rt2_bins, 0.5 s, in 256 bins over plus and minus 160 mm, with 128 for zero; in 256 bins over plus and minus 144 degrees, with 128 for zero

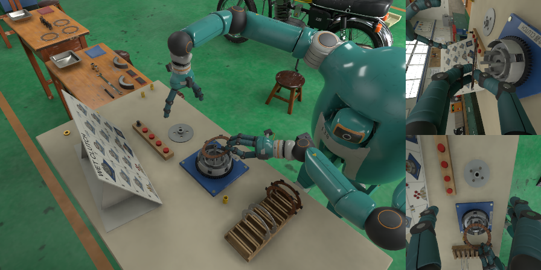R 524 -378 203, -1 -1 -100, -98 -19 1, 126, tips 0 -75 146, 12 74 147, -12 74 147. L 454 -175 134, 63 -73 -28, -19 21 -96, 0, tips 0 6 145, 12 -7 146, -12 -7 146. Base. Camera 863 310 848, -36 -59 -72, -86 51 1

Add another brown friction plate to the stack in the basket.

0 128 128 128 128 128 128 0 128 128 128 128 128 128 128 128 128 127 127 123 127 127 127 255 128 128 128 128 128 128 128 128 128 128 128 128
